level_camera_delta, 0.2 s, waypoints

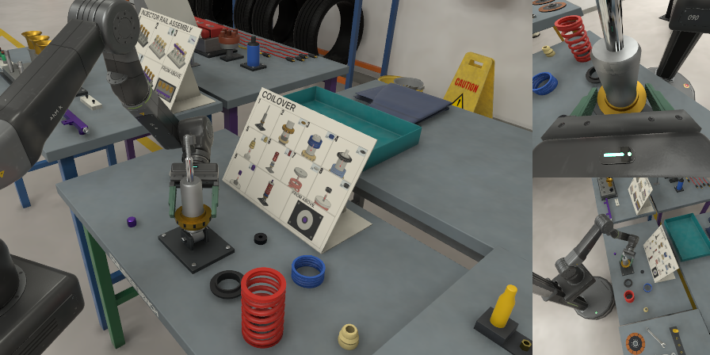R -158 620 848, 4 50 -87, -100 -1 -5, 85. Base. Camera 724, 1 52 85, 100 -2 0

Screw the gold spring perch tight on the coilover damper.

R501500501500500499514 B500500500
